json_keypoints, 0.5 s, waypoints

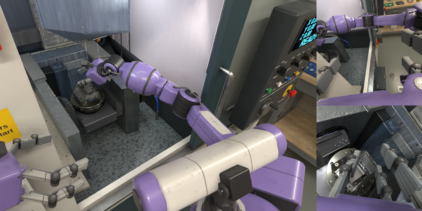R 944 -45 48, 74 30 -60, 57 -75 33, 42. L 384 211 272, 15 -92 -36, -98 -17 4, 128. Camera 44 257 692, 56 -50 -66, -62 -78 7
{"right": {"points": [855.0, -81.4, 119.7, 926.6, -22.2, 37.7, 961.7, -68.7, 58.0]}, "left": {"points": [365.8, 322.0, 315.0, 310.8, 198.4, 275.4, 456.4, 224.2, 269.2]}}

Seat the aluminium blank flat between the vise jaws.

{"right": {"points": [855.2, -80.7, 110.9, 930.2, -26.1, 30.9, 958.6, -64.0, 47.4]}, "left": {"points": [365.7, 322.0, 315.0, 310.7, 198.4, 275.5, 456.3, 224.1, 269.2]}}
